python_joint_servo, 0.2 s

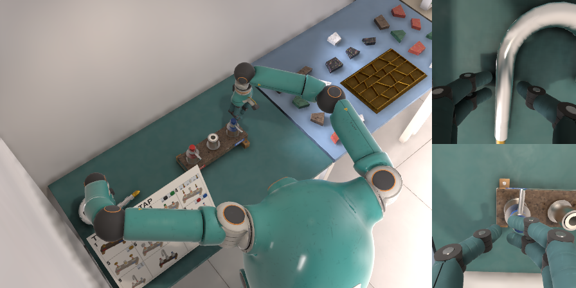R joints 107 22 -74 60 -87 92 124, 539 43 185, 1 -1 -100, -46 89 -1, 6, tips 0 -11 145, 12 13 146, -12 11 146. L joints 94 105 -122 91 -69 50 23, 334 601 33, 0 0 -100, 87 49 0, 29, tips 0 24 145, 12 -22 147, -12 -22 147. Torso joints 465. Base. Camera -382 400 1545, 51 -14 -85, -26 -97 1
right.servo_j([1.863, 0.379, -1.290, 1.055, -1.512, 1.602, 2.158])
right.gripper.move(0.006)
right.move_thumb(0.000, -0.011, 0.145)
right.move_index(0.012, 0.013, 0.146)
right.move_middle(-0.012, 0.011, 0.146)
left.servo_j([1.647, 1.829, -2.123, 1.584, -1.204, 0.877, 0.397])
left.gripper.move(0.029)
left.move_thumb(0.000, 0.024, 0.145)
left.move_index(0.012, -0.022, 0.147)
left.move_middle(-0.012, -0.022, 0.147)
torso.move(0.465)
base.move(0.000, 0.000, 0.000)

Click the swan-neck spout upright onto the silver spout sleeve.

right.servo_j([1.808, 0.546, -1.286, 1.233, -1.508, 1.597, 2.162])
right.gripper.move(0.040)
right.move_thumb(0.000, -0.028, 0.146)
right.move_index(0.012, 0.027, 0.147)
right.move_middle(-0.012, 0.027, 0.147)
left.servo_j([1.612, 1.798, -2.132, 1.570, -1.187, 0.829, 0.392])
left.gripper.move(0.021)
left.move_thumb(0.000, 0.020, 0.145)
left.move_index(0.012, -0.017, 0.147)
left.move_middle(-0.012, -0.017, 0.147)
